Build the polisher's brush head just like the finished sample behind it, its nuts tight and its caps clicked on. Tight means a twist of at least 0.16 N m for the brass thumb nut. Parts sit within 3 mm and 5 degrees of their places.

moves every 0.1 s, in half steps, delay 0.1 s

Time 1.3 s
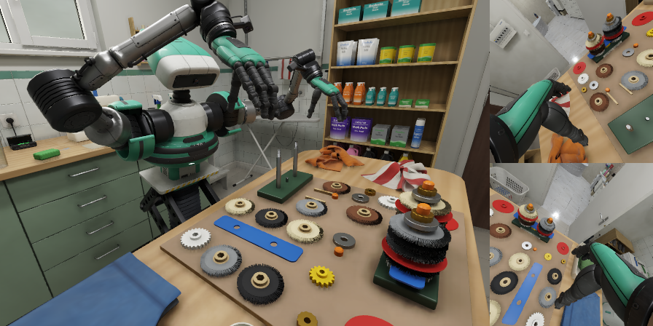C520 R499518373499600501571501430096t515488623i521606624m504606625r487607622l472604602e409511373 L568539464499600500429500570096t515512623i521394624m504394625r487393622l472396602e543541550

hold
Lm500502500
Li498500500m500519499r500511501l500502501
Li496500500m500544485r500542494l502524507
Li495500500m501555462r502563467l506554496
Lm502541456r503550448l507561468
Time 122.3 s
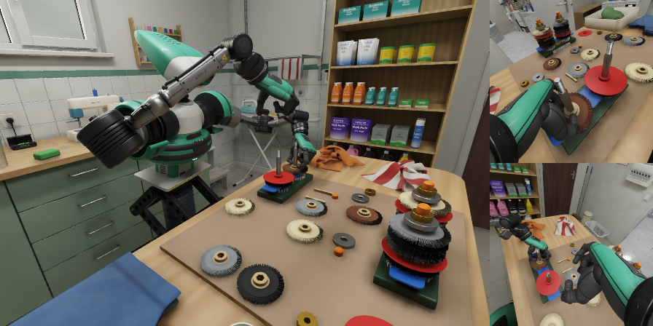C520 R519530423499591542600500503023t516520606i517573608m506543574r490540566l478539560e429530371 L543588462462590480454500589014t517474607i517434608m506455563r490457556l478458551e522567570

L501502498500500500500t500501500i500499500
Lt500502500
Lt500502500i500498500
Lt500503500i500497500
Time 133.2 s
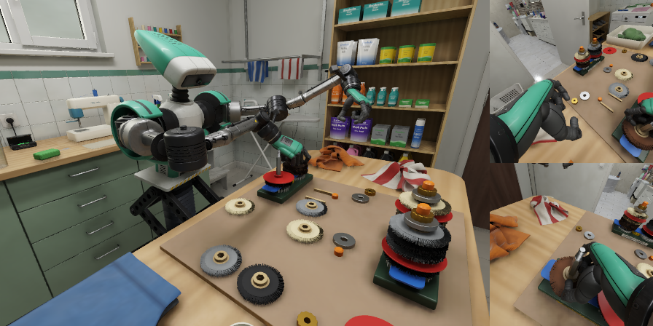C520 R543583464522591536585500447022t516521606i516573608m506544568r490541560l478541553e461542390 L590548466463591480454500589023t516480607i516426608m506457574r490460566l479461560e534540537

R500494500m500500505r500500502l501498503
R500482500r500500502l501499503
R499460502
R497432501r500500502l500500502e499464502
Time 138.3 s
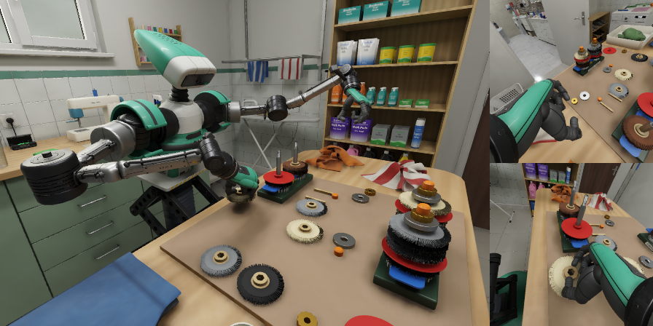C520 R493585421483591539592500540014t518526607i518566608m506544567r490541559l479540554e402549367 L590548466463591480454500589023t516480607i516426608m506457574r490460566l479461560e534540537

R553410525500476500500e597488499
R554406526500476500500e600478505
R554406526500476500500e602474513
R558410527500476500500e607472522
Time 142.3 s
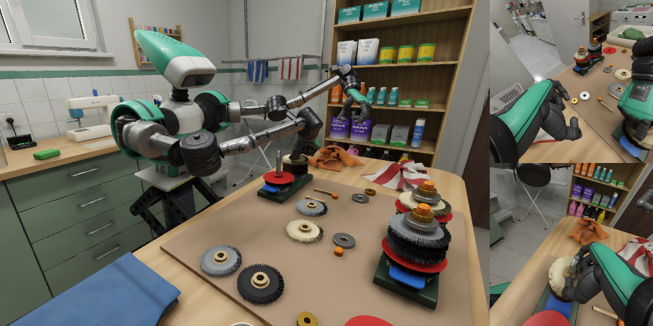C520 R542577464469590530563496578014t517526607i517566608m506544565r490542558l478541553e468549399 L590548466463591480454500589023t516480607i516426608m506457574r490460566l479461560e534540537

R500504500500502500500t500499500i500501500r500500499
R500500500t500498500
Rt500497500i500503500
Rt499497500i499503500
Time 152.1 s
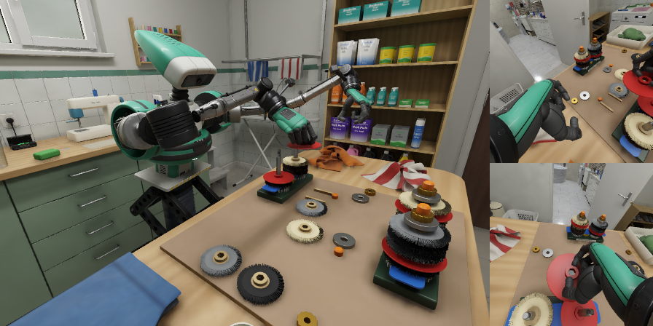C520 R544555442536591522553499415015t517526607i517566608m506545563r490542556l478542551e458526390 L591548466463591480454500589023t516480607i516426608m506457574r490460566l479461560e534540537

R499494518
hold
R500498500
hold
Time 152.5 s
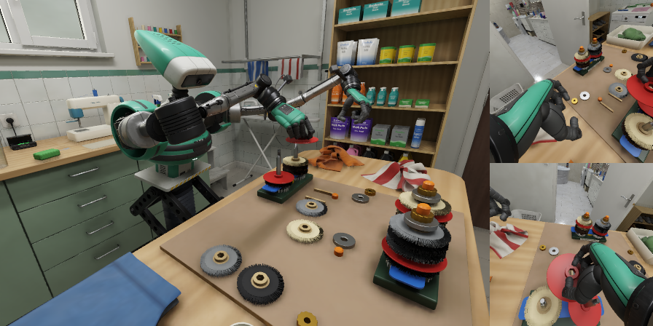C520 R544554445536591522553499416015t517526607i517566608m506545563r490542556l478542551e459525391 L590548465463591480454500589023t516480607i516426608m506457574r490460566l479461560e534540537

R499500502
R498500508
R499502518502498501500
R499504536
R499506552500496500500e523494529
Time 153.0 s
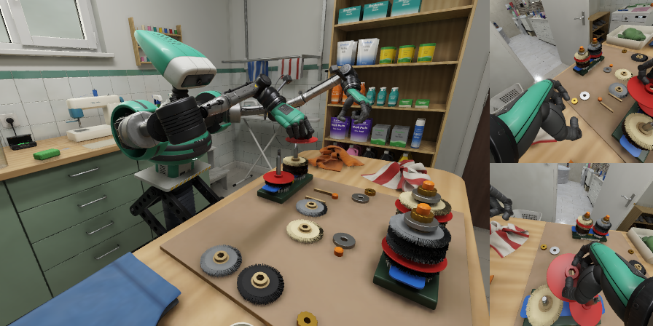C520 R543554448535591523554500416015t517526607i517566608m506545563r490542556l478542551e461525393 L590548465463591480454500589023t516480607i516426608m506457574r490460566l479461560e534541537

R496508564e526492535
R496510564500496500500e525494534
R497512551
R499516531500498500500
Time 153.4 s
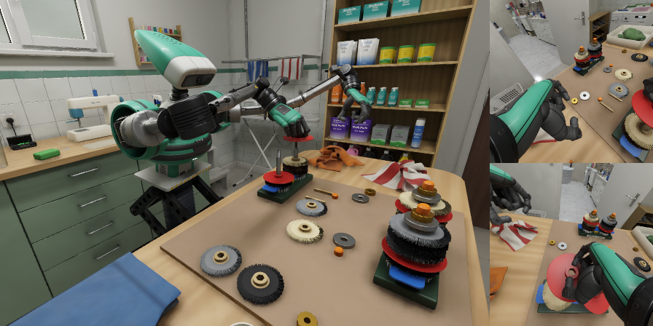C520 R543556459535591524556500417015t517526607i517566608m506545563r490542556l478542551e465524398 L591548466463591480454500589023t516480607i516426608m506457574r490460566l479461560e534540537

R499522513
R498526504t501508496i501492498r500501499
R497526501
R500526500
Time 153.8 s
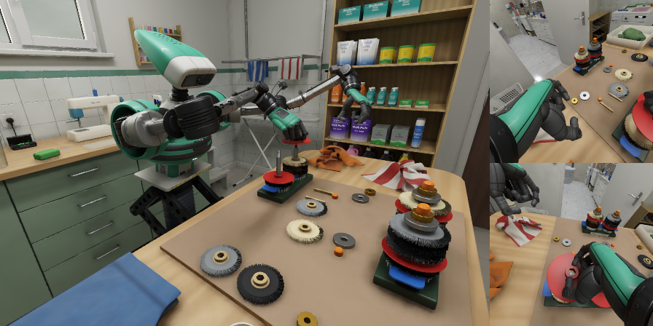C520 R543561464535591524557500418014t517526607i517566608m506545563r490542556l478542551e467526401 L591548466463591480454500589023t516480607i516426608m506457574r490460566l479461560e534540537

R500528500
R500528500
R500530500
R500532500
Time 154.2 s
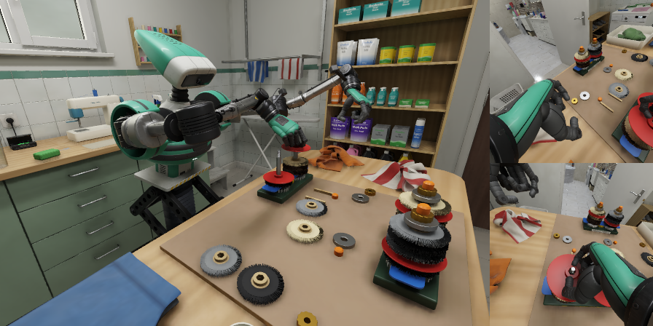C520 R543567464535591524557500418014t517527606i517567609m506545563r490543555l478542550e468530400 L590548466463591480454500589023t516480607i516426608m506457574r490460566l479461560e534540537

R498534499e498510495
R500530500
R500522500
R500516500500498500500t500505498i501493497
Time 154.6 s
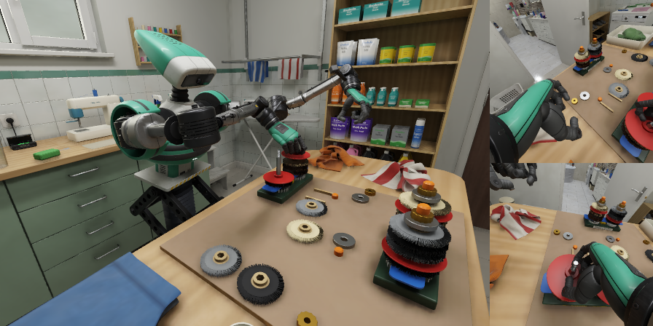C520 R543574464535591524557500418014t517527606i517567609m506545563r490543555l478542550e468532400 L590548466463591480454500589023t516480607i516426608m506457574r490460566l479461560e534540537

R500510500t500502499i500497499
R500504500500500500500t500499500i500501500
Rt500498500
Rt500498500i500502500
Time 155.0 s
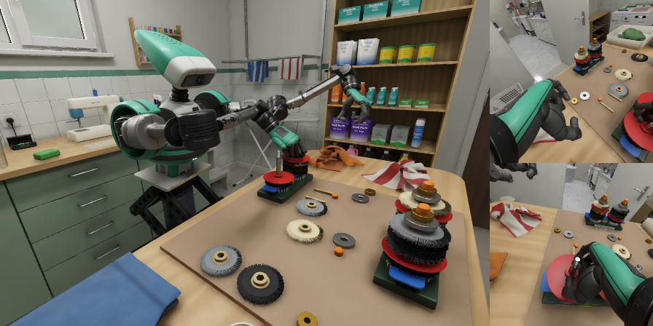C520 R543576463535591524557500418015t517526607i517567609m506545563r490543555l478542550e468533399 L590548466463591480454500589023t516480607i516426608m506457574r490460566l479461560e534540537

Rt500497500i500503500
Rt499494500i499507499m500500502r500499501l500499501
Rt499496500i499505499m500499506r500499502l501497503
Rm500498507r500499505l500499504
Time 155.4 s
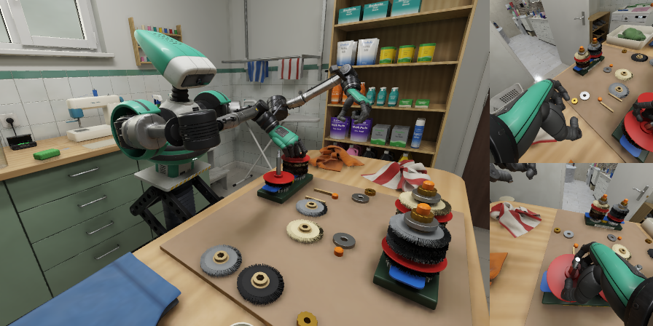C520 R543576463535591524557500418021t517522607i517571609m506545563r490543556l478542551e468533399 L590548466463591480454500589023t516480607i516426608m506457574r490460566l479461560e534540537

R499496502m500499507r500499504l501498504
R499486502m500500506r500499506l500499505
R498470499r500499505
R497442496r500499505l500500504
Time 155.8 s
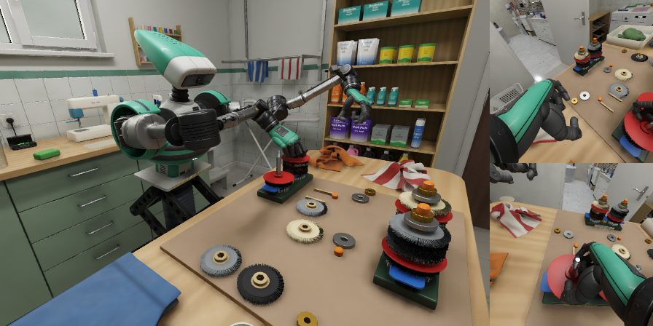C520 R543574464535591524557500418024t516520607i516574608m506543573r490541562l478539557e468532399 L591548466463591480454500589023t516480607i516426608m506457574r490460566l479461560e534540537

R493420492r500500502l501500502e488462493
R479426463500492500500r500500501e466470463
R461446430500482500500e436488426
R449468406500476500500e413504409
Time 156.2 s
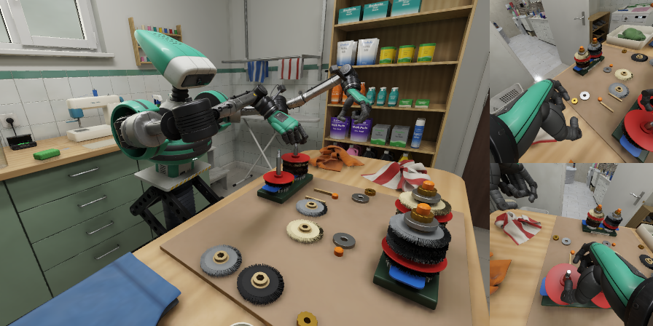C520 R540560459534591525560500420024t516520607i516574608m506544574r490540566l479539559e461526392 L591548466463590480454500589023t516480607i516426608m506457574r490460566l479461560e534540537

R446478399500472500500e396516406
R444484398500472500500e388520417
R443490400499474502500e383522431
R445492401499474502500
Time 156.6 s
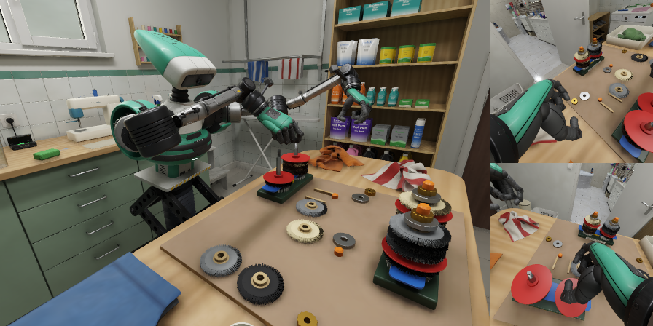C520 R528555438529591531575499433024t516520607i516574608m506544574r490540566l479539559e438530374 L590548465463591480454500589023t516480607i516426608m506457574r490460566l479461560e534540537

R445496401502474501500
R444504398502474501500
R444510398500474500500
R445520401499474502500
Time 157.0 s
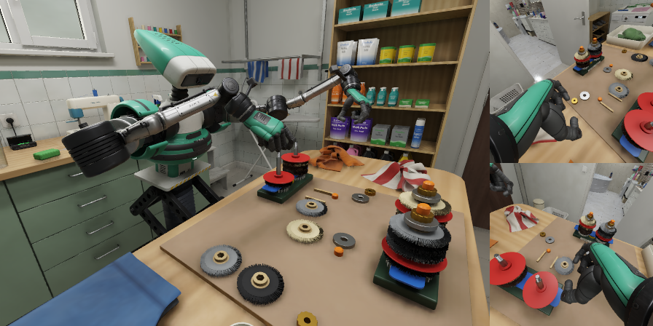C520 R517555417522590537586500449024t516520607i516574608m506544574r490540566l479539559e412537367 L590548466463591480454500589023t516480607i516426608m506457574r490460566l479461560e534540537

R446528404499474502500
R448540407500472500500
R450548408500470500500
R452552409499472502500
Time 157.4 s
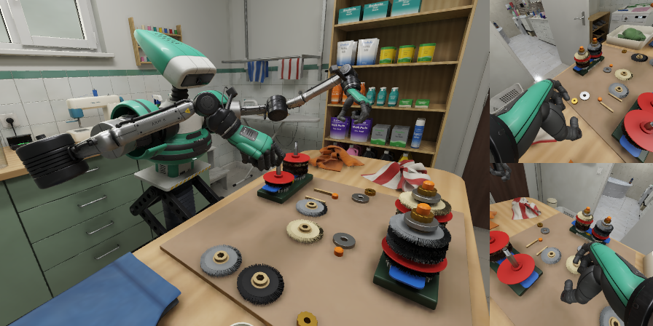C520 R505562397514590540594500466024t516520607i516574608m506544574r490540566l479539559e392541368 L590548466463591480454500589023t516480607i516426608m506457574r490460566l479461560e534540537

R451552411499472502500
R451554411500472500500
R453554412498474499500
R452554414498474499500
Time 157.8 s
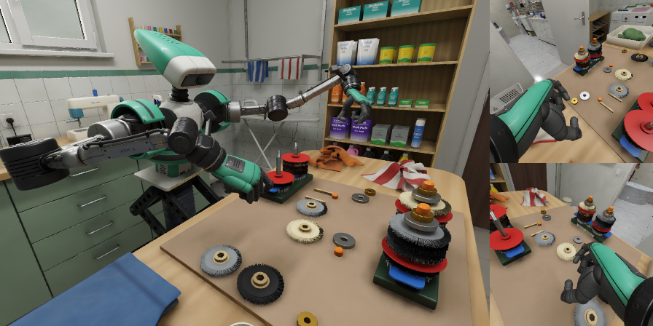C520 R496572380507590542599500483024t516520607i516574608m506544574r490540566l479539559e385542370 L590548466463591480454500589023t516480607i516426608m506457574r490460566l479461560e534540537

R452554414499472502500
R454550418499474502500
R460544428500478500500
R471532450500484500500
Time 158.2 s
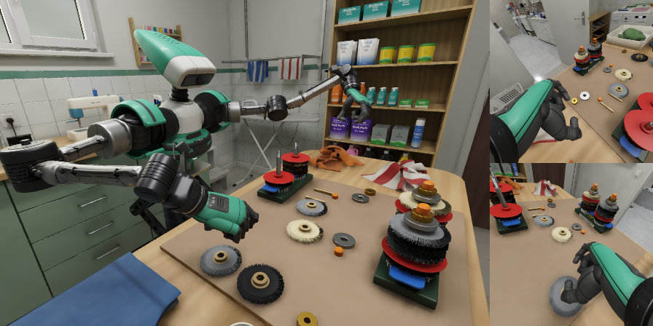C520 R485584360498590543600500504024t516520607i516574608m506544574r490540566l479539559e386544370 L590548465463591480454500589023t516480607i516426608m506457574r490460566l479461560e534540537

R481520469498490499500
R492508486497494501500
R497502496
hold
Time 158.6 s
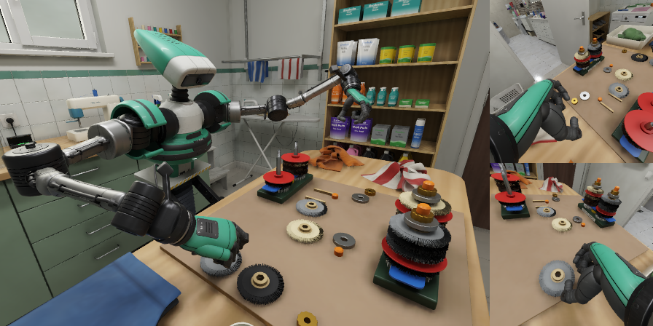C520 R481588354495591542599500511024t516520607i516574608m506544574r490540566l479539559e387545370 L590548466463591480454500589023t516480607i516426608m506457574r490460566l479461560e534540537

hold
R500504504
R498510512
R496520523
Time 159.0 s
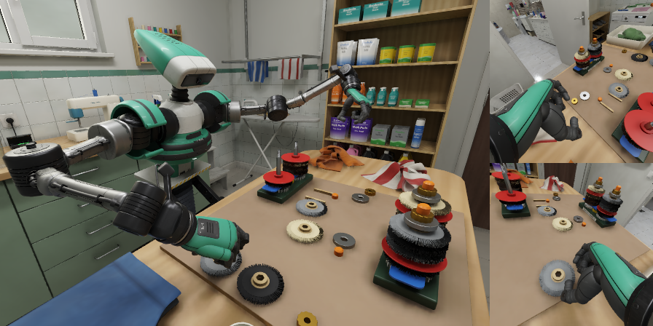C520 R481589355495591542599500511024t516520607i516574608m506544574r490540566l479539559e387544370 L590548465463591480454500589023t516480607i516426608m506457574r490460566l479461560e534540537

R494530531
R495536529
R497536521
R499530511
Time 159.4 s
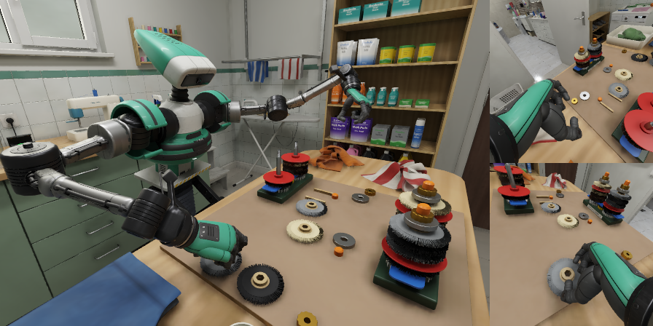C520 R480596361495591542599500511024t516520607i516574608m506544574r490540566l479539559e384545371 L590548466463591480454500589023t516480607i516426608m506457574r490460566l479461560e534540537

R500520504t500503500i500497500
R499510502t501505500i501495500
Ri501495500
Ri501495500
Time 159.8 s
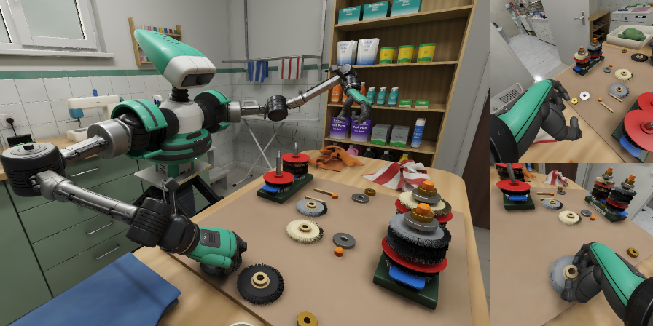C520 R480599361495591542599500511018t517524607i517570608m506544574r490540566l479539559e384545371 L590548465463591480454500589023t516480607i516426608m506457574r490460566l479461560e534540537

Rt500502500i500495500
Ri500495500
Rt499498499i500499499
Rt500501499i501497498m500500499r500500499l500500499
Rt500505498i501494497m500500497r500500497l500500497
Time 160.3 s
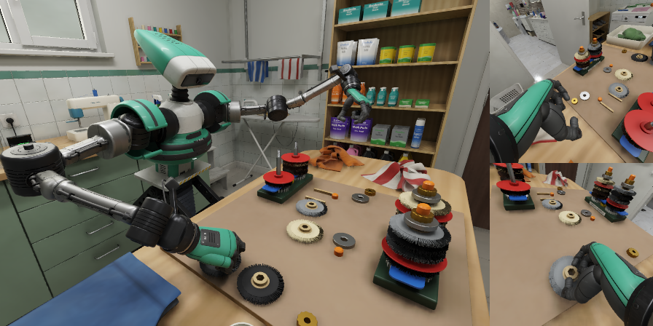C520 R480599361495591542599500511016t517524606i517566608m506544574r490540566l479539559e384545371 L590548466463591480454500589023t516480607i516426608m506457574r490460566l479461560e534540537

R500498500t501507498i501493497
R500488500i501494498m500500497r500500497l501500497
R502474501t501508497i502491497m500500497r500500497l501501498
R505458507t500508497m500500497l501501498
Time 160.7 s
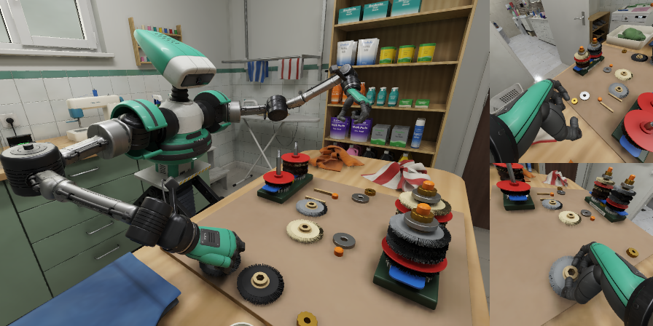C520 R480598361495591542599500511014t518526607i517566608m506544570r491540562l479539556e384545371 L590548465463591480454500589023t516480607i516426608m506457574r490460566l479461560e534540537

R509446516m500500497r499500497l500500498
R522446535
R533448552i501491496m500500497r500501497l500500498
R545450568
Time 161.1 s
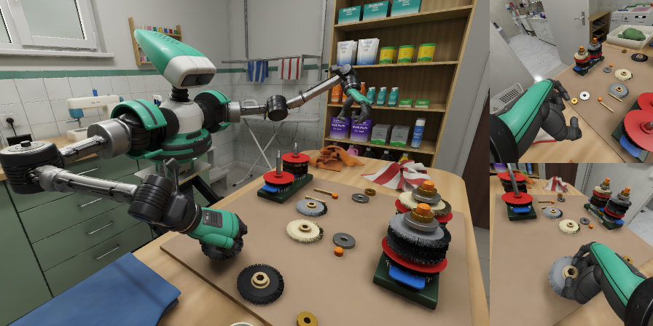C520 R484587366495591542599500511014t517526607i518566608m506544567r490540559l479539554e384544370 L590548466463591480454500589023t516480607i516426608m506457574r490460566l479461560e534540537

R550448575m500500497r500501498l500501498
R550448578
R550446578
R550446578501502498500m500501499r500501499l500501499e544496490
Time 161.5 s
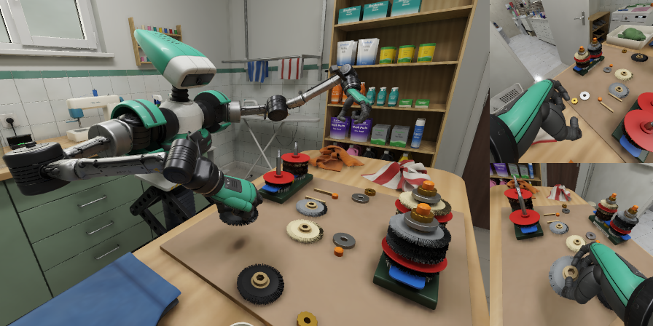C520 R494577382495591542599500511014t517526607i518566608m506544564r490541557l479540552e391544369 L590548466463591480454500589023t516480607i516426608m506457574r490460566l479461560e534540537

R552446579e553492491
R552448579
R550448578r499501499
R550446578
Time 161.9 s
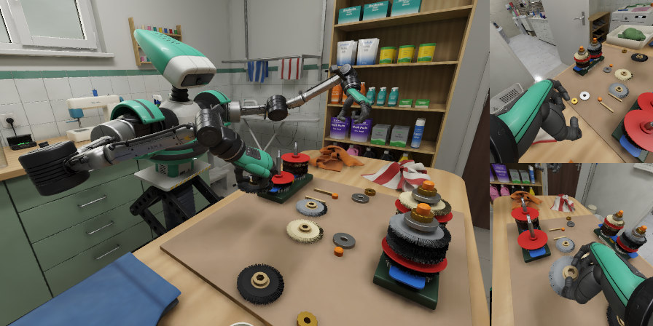C520 R505566399496591542599500510014t517526607i518566608m506545563r490542556l478541551e403543367 L590548466463591480454500589023t516480607i516426608m506457574r490460566l479461560e534540537

R549448577
R545452571
R540458563e561480506
R529468546t500505498i500493497
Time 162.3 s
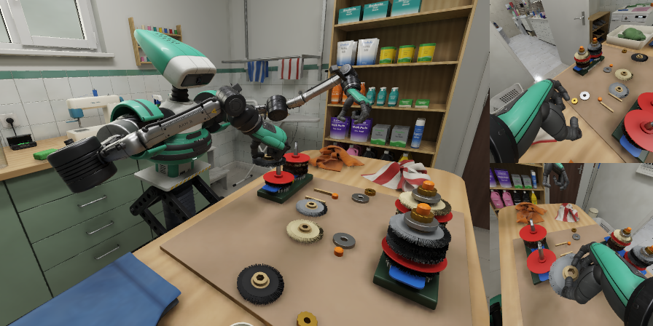C520 R515555414496591542599500510014t517526607i518566608m506545563r490543556l478541551e418540368 L590548466463591480454500589023t516480607i516426608m506457574r490460566l479461560e534540537

R517480528t500503498i500495498
R507490513m500500501r500500501l500500501
Rm500500502r500500502
Rl501500502
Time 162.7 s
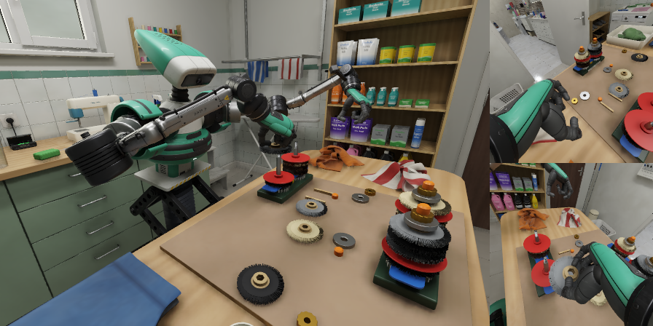C520 R518552420496591542599500510014t518526607i517566608m506545563r490542556l478541551e422539368 L590548466463591480454500589023t516480607i516426608m506457574r490460566l479461560e534540537

hold
hold
R502500508
R505502519
R509506537500498500500
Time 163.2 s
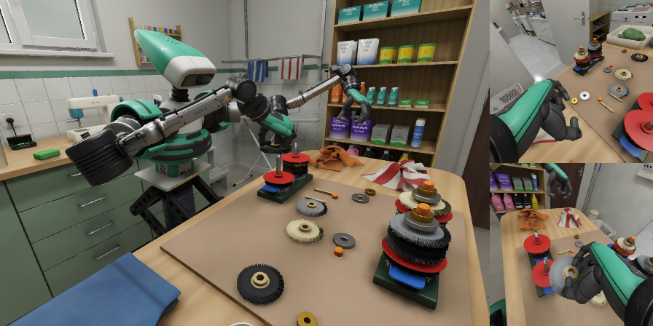C520 R519552421496591542599500510014t518526607i517566608m506545565r490543558l479541553e423539368 L590548465463591480454500589023t516480607i516426608m506457574r490460566l479461560e534540537

R513508555
R517510569500498500500
R519510572500496500500
R515512559e534492512
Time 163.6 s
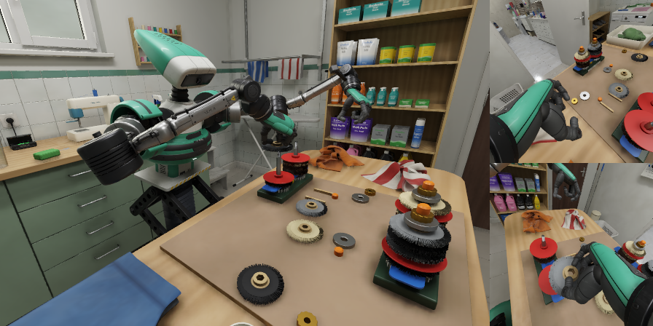C520 R521554433495591542599500512014t518526607i517566608m506545565r490543558l479541553e431539371 L590548466463591480454500589023t516480607i516426608m506457574r490460566l479461560e534540537

R511514543
R504518523
R500526509
R500528500
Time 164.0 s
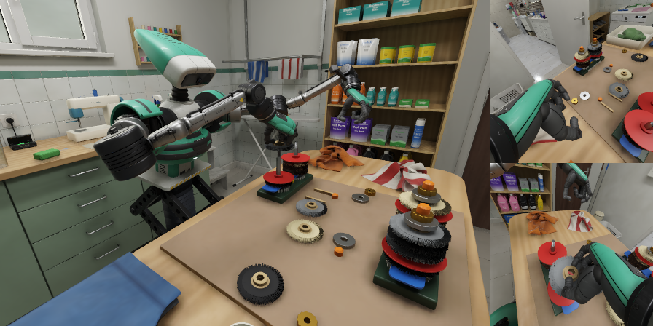C520 R523557440494591542599500513014t518526607i517566608m506545565r490543558l479541553e434539372 L590548466463591480454500589023t516480607i516426608m506457574r490460566l479461560e534540537

R499528497
R498528499
R500530500
R500530500
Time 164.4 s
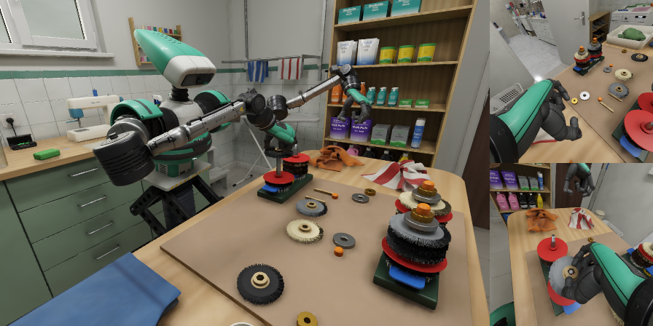C520 R523564440494590542599500513014t518526607i517566608m506545565r490543558l479541553e432542371 L590548466463591480454500589023t516480607i516426608m506457574r490460566l479461560e534540537

R500534500
R500544500
R500552500
R500546500
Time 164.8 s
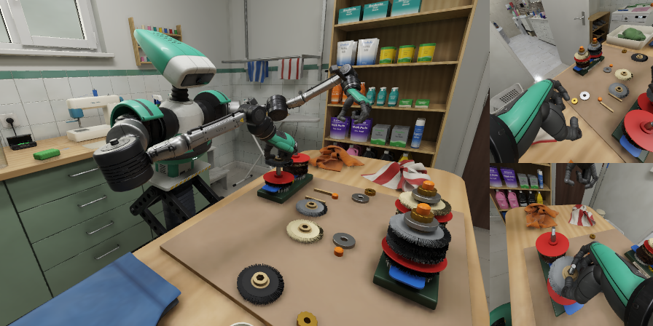C520 R523572440494590542599500513014t518526607i517566608m506545565r490543558l479541553e431546371 L590548466463591480454500589023t516480607i516426608m506457574r490460566l479461560e534540537

R498534499
R498524499t499502498
R500518500500498500500t499502499i500496499
R500510500t500501500i500499500
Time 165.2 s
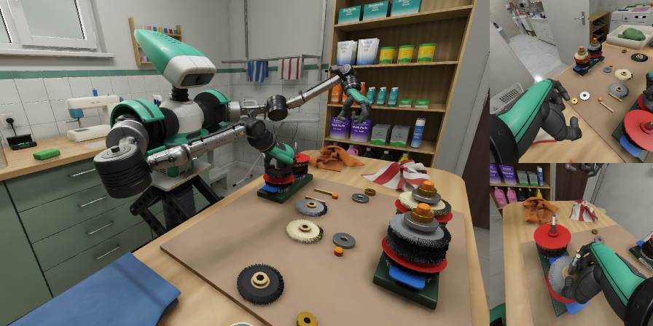C520 R523579440494590542599500513014t518526607i517566608m506545565r490543558l479541553e431548371 L590548466463591480454500589023t516480607i516426608m506457574r490460566l479461560e534540537

R500502500500500500500t500499500i500501500e501492498
Rt500498500i500502500e499492497
Rt500497500i500503500
Rt500497500i500503500
